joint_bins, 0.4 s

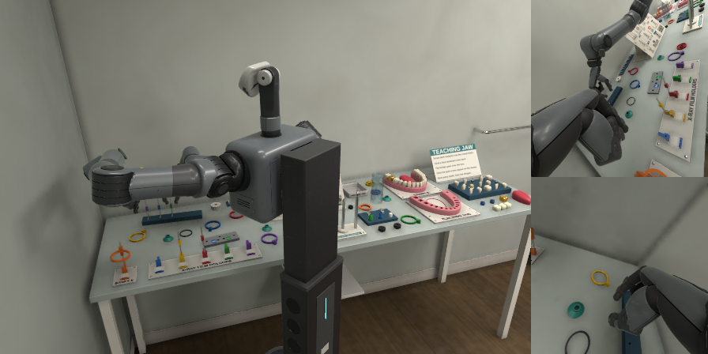R joints 47 24 -50 92 41 -65 31, 606 58 1004, -10 10 -99, 83 55 -2, 12, tips 17 27 123, 25 66 125, 6 44 75, -13 40 67. L joints 27 102 -29 120 127 -55 -49, 468 300 1107, -1 1 -100, -35 94 1, 0, tips 24 -43 81, 23 -47 124, 6 -44 75, -13 -40 67. Torso joints 767. Base. Camera -753 868 1754, 64 -66 -40, -73 -68 -4

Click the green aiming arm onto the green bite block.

155 122 140 57 167 150 74 31 128 128 128 128 128 128 128 128 128 128 128 128 128 128 128 128 128 128 128 0 128 128 128 128 128 128 128 128 128 128 128 128 128 128 128 128
